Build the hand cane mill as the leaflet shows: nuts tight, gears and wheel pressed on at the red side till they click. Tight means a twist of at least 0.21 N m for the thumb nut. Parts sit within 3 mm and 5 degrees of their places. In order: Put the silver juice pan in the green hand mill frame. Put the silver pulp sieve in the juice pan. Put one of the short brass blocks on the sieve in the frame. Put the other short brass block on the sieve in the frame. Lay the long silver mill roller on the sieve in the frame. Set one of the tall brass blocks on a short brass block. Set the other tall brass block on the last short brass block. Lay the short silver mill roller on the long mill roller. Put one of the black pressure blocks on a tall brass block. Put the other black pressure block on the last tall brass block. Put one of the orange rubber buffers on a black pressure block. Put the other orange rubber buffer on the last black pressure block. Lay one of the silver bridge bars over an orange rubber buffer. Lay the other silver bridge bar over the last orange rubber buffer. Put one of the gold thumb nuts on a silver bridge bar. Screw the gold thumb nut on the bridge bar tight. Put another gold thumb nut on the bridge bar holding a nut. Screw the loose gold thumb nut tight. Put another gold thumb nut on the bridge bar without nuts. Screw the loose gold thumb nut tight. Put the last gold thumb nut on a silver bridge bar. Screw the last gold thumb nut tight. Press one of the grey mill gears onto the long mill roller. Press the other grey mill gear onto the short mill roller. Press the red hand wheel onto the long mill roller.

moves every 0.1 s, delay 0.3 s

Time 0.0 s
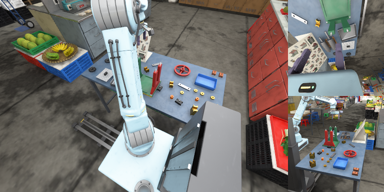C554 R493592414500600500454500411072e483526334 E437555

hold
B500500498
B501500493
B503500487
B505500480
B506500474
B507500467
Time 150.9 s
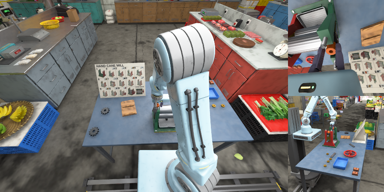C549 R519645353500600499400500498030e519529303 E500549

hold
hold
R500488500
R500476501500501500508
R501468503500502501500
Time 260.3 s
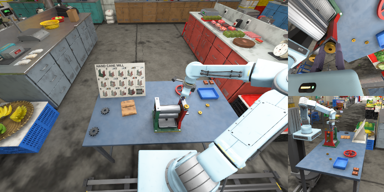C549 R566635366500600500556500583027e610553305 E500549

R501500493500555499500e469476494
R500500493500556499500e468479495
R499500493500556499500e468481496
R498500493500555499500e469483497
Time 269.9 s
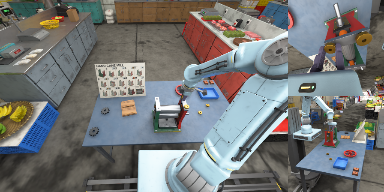C549 R564636360500600501479501402027e579530300 E500549

hold
hold
R501499497499501499515
R501499497499501499513
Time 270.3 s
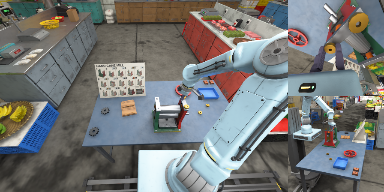C549 R562636361500600501441500419027e578530301 E500549

hold
hold
R500501499500495500500
R501500497500481501500
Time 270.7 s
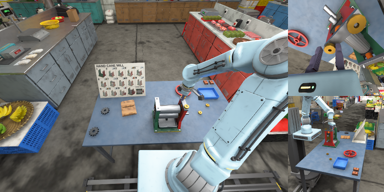C549 R562636360500600500440500420040e578530301 E500549

R503500496500465501500
R506500497500453500500e524508496
R508500499500447500500e531512496
R510500501499445500500e534516498
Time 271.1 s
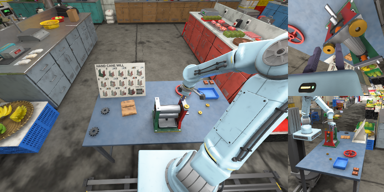C549 R563636359500600500456500410040e579530301 E500549

R509500502499444500500e536520499
R507500504500445501500e536523501
R507501506500445501500e536526503
R506501508500445500500e534529506
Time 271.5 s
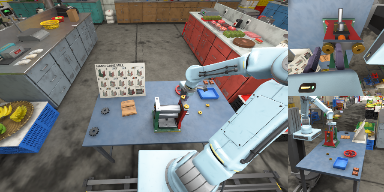C549 R566635359500600500534500406040e591535299 E500549

R504500509499444500500e532533508
R502500509499445500500e529533510
R500501509499444500500e526535512
R498501510500445500500e522535513
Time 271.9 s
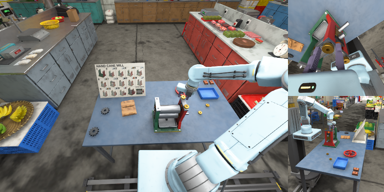C549 R569636362500600500593500462040e607546300 E500549

R496501509499445500500e519536514
R495500508499445500500e516535515
R493500507499444500500e513535516
R492500505500445500500e510534516
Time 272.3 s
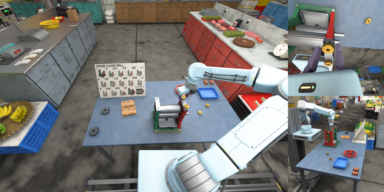C549 R569635365500600500590500543040e618561304 E500549

R491501503500447500500e507532515
R492501501499453500500e504528514
R494500501499463500500e502522511
R497500501500481500500
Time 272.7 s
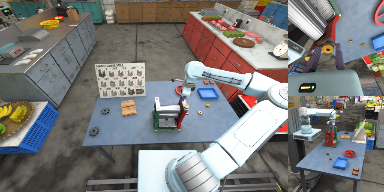C549 R566636368500600500529500596040e624577311 E500549

hold
R499500499500500499500
hold
R500500500500500500500
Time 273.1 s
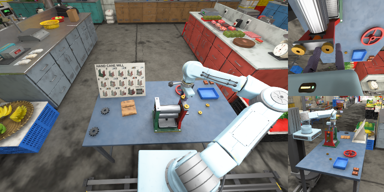C549 R564636368500600500486500599040e626586315 E500549

hold
hold
R500500498
R501500495500500500478
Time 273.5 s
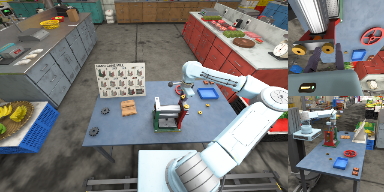C549 R564636368500600500485500599040e626586316 E500549

hold
hold
hold
hold
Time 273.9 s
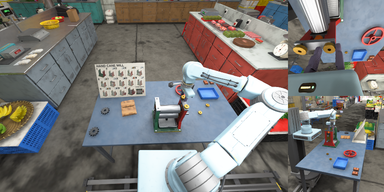C549 R564636367500600500486500599034e626585315 E500549

hold
R500500501500503500500
R501500501500516500500e498491497
R503500501500531500500
R505500500500544500500e495474489
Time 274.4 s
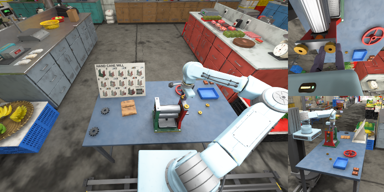C549 R564636367500600500485500599027e626585314 E500549

R506500499501551500500e493470487
R506500497501553500500e490467486
R505500496501554500500e487466487
R504500495500554499500e484465487
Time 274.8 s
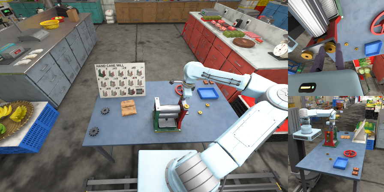C549 R565635367500600500527500596027e625578312 E500549

R503500495500554499500e481466488
R502500494500554499500e478465488
R501500494500552499500e477467490
R501500495500544499500e478472492
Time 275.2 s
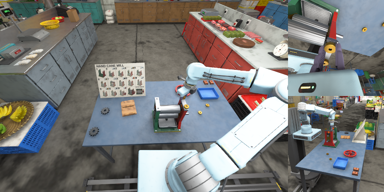C549 R567636365500600500588501548027e619564306 E500549

R500500496500535499500e481478494
R500500496500531499500e482481496
R500500497500530499500e482482496
R499500497500530499500
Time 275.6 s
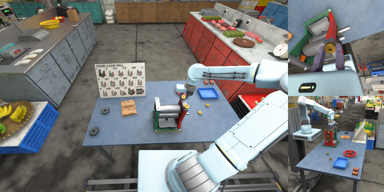C549 R568636363499600500597501475027e611551302 E500549

R498500497500528499500
R499500498500518499500e490491498
R500500499500507500500
hold
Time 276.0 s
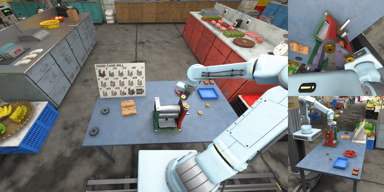C549 R567636361499600500577500436029e603543300 E500549

hold
R501500500500500500515
R501500500500500500508
hold
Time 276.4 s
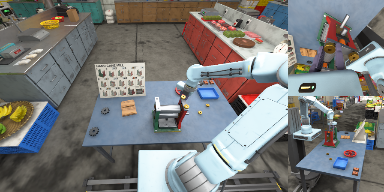C549 R567636361499600500566500424029e600541300 E500549

hold
R500500499
R501500498
R501500498
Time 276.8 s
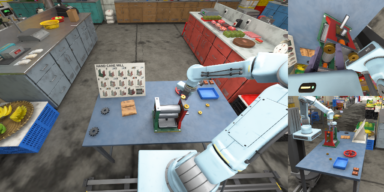C549 R567636361499600500565500424037e600541300 E500549

hold
hold
R500489500
R502478500
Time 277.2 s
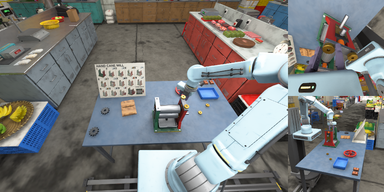C549 R567636360499600500565500424037e600541300 E500549

R510475500
R519478501e504495484
R529481502e509500484
R535484502e511502484
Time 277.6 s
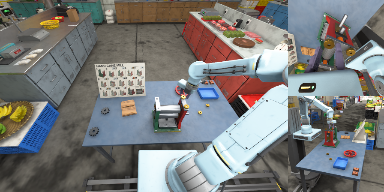C549 R568630360500600500566500424037e599539297 E500549

R532488501e510503488
R525491501e508502492
R517494501e505502495
R510497501e503501498
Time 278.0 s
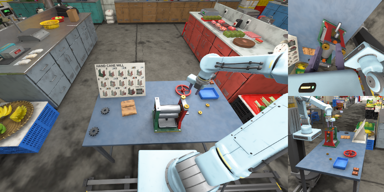C549 R581622361499600500565501424037e602538290 E500549

R504499501e501501499
R501500500
hold
hold
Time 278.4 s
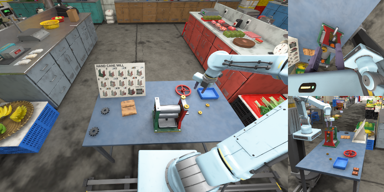C549 R587620361499600500566500424037e605539287 E500549

hold
R500500501
R502500502501499499500
R503500503502498499500
R505500505502497499500
R507501507503496498500e499499501
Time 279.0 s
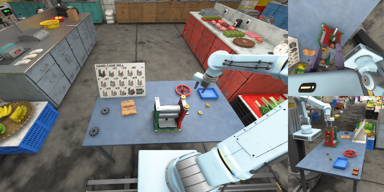C549 R587619361500600500566500424037e605539287 E500549

R508501509504495497500e497498501
R509500510505494497500e498498501
R512500512506493496500e500500501
R514500514506492495500e500500501
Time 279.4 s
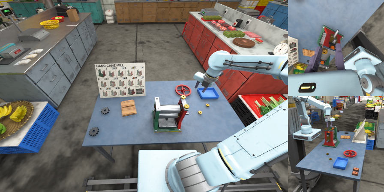C549 R589620363502600503569501427037e605539287 E500549

R514499516507491495500e499500501
R516498517508490494500e499499501
R518497518508488493500e499499501
R519496519508487492500e499500501
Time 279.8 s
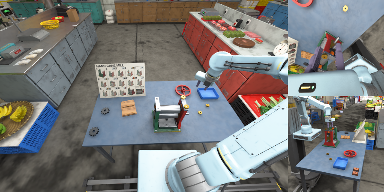C549 R594620368507599512576502435037e604539288 E500549

R520496520508486490500e498500501
R521494520508485489500e498500501
R521492521508483488500e499499501
R522491522509482487500e499499501
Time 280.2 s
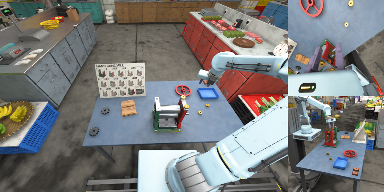C549 R602619376514596525586501449037e604539288 E500549

R523490522508481485500e498499501
R523488522507480483500e498499502
R522486522507479482500e498499502
R521486520507478481500e498499501
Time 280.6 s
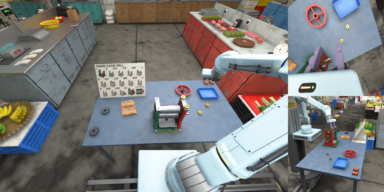C549 R611616385522589541595489471037e604539289 E500549

R520484520506477480500e498499501
R519482520505476478500e498499502
R517483518504476476500e498499502
R515483516503475475500e498499501
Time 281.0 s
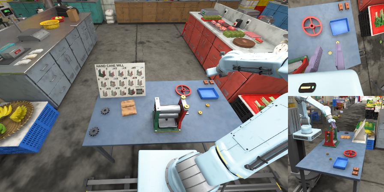C549 R621610394529577557594465499037e603539290 E500549

R512483515502474474500e498499502
R510484513501474473500e498499502
R509485511501474472500e498500502
R507486509500474471500e498500501
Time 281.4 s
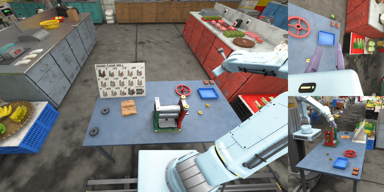C549 R629603402530562572571435527037e602539291 E500549

R505487507499474471500
R503490505498473471500e499499502
R502493502497473470500e498499502
R500496501496473469500e499500502
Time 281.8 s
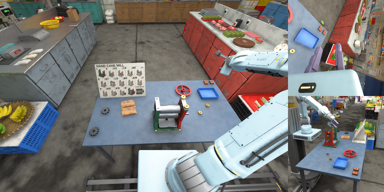C549 R632596407523550583523414545037e601538292 E500549

R498499499496473471500e499501503
R496503499495472471500
R495507499495473471500e499503507
R494511499494472471500e499504509
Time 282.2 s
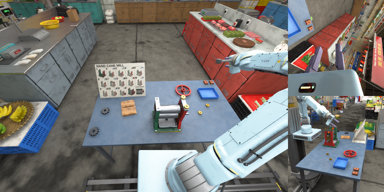C549 R633593408510547588465419547037e601538293 E500549

R493513499494471472500e500505510
R493516498494471473500e501505511
R493518496493471473500e500505512
R495518495493472475500e499505512
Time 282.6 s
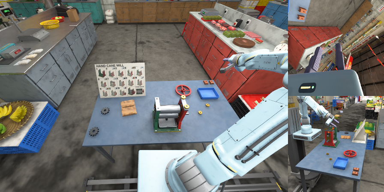C549 R631596408495553585418449527037e601539295 E500549

R496518494493472476500e499506512
R498519492493473478500e499506512
R500519490492473479500e499506512
R501518489492473480500e498506512
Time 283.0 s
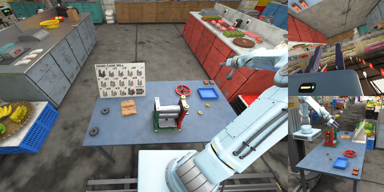C549 R628603406484565574401487490037e601542300 E500549

R503516489492474482500e498505511
R504515488491475483500e498505511
R506514488491477485500e498505510
R507513488491478486500e498505510
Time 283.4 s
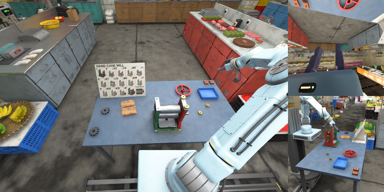C549 R628611402480579558414514451037e600544305 E500549

R507511487491479487500e498505509
R507509488491480489500e497504508
R508508488491482490500e497504509
R508507489491483491500
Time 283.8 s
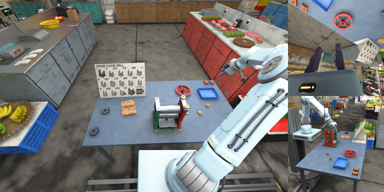C549 R630617397482590540442523422037e600546310 E500549

R508506489492484491500
R508504490492486492500
R507503491492487494500
R507502492493488495500
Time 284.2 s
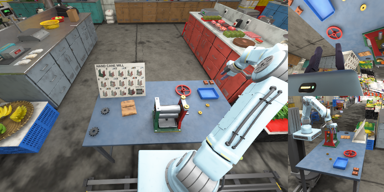C549 R633621391488597523470518406037e599548313 E500549

R506502493494490495500
R505501494495492496500
R504501495495493497500
R505500495496494497500
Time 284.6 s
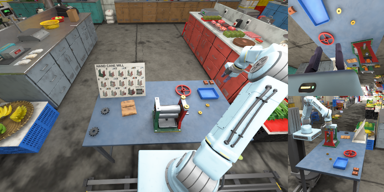C549 R637623387494599510491509401037e598550315 E500549

R503500496497495498500
R502500497498497499500
R502500499498498499500
hold
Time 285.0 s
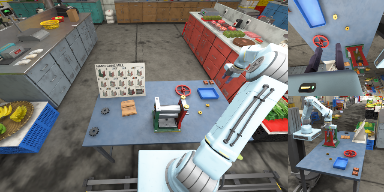C549 R639623385499600502502502400037e598550317 E500549

hold
hold
R499514500500500500505e499502503
R499529500e502507506
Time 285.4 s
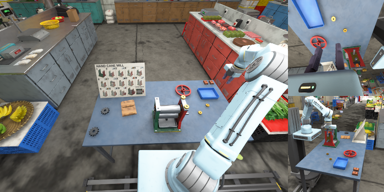C549 R639623384500600500506500400037e598551317 E500549

R500544500e507513508
R501553500e510517509
R500559500501500500500e512521511
R499563500
